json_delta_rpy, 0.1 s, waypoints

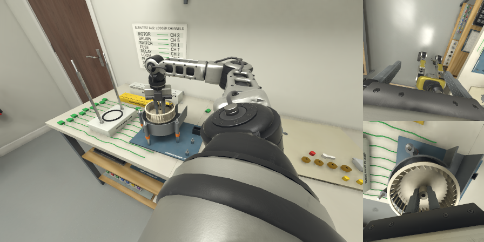R 376 -510 147, 0 1 -100, -87 -50 -1, 20. L 300 164 442, 0 0 -100, 0 -100 0, 110. Base. Head -66 38. Camera 75 -79 488, 32 -72 -61, -91 -41 0

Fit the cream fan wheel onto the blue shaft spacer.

{"right": {"position": {"x": 0.0, "y": 0.1, "z": -26.0}, "rotation": {"roll": -0.2, "pitch": 0.1, "yaw": 0.6}, "grip": 0.00}, "left": {"position": {"x": -1.0, "y": 0.9, "z": -0.4}}, "base": {"forward": -0.6, "left": 0.0, "turn_left": 0.0}, "head": {"pan": 0.8, "tilt": -0.2}}
